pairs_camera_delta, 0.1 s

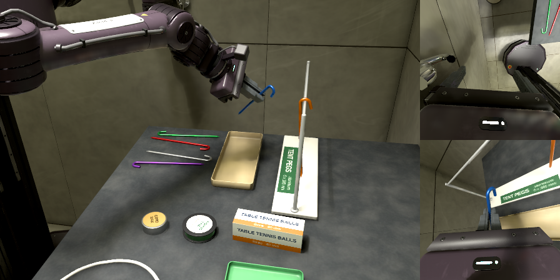R 111 -103 878, 73 41 55, -22 90 -38, 5. L -156 -344 1207, 3 88 48, -40 45 -80, 110. Camera 508, -3 -88 -48

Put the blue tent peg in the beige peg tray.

R: position x=-10 y=+14 z=+0 rotation rx=+4.6 ry=+1.4 rz=+7.6 grip=-4 | L: position x=+0 y=+0 z=+0 rotation rx=+0.0 ry=+0.0 rz=-0.1
